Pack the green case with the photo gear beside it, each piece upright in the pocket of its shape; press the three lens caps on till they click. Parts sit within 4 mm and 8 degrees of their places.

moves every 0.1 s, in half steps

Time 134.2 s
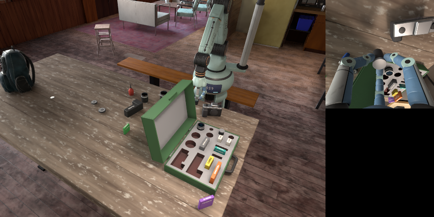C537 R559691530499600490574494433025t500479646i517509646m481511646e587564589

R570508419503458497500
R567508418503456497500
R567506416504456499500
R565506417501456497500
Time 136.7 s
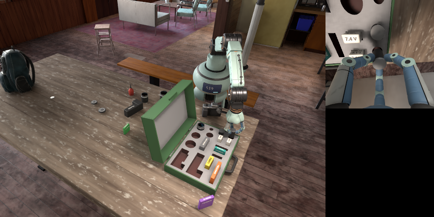C537 R601705471512599506587487548025t500479646i516510646m481510646e599606546

R500508500501500502500
R500510500
R500510500i493495497m509495496
R500510500
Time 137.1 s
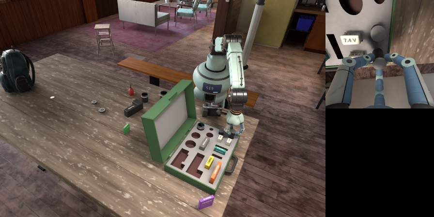C537 R601707471511599507587487548025t500479646i517510646m481510646e599607546

R500510500
R500510500
R500510500
R500510500
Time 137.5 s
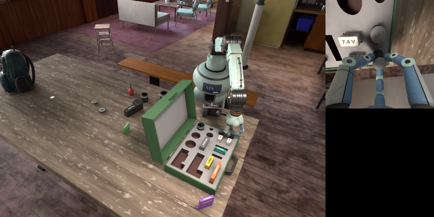C537 R601710471511599507587487548025t500479646i517509647m481511646e599609545

R500510500
R500510500
R500510500
R500510500
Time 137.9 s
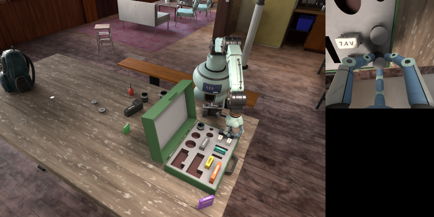C537 R601712471511599507587487548025t500479646i517509647m481511646e599610545

R500510500
R500510500
hold
hold
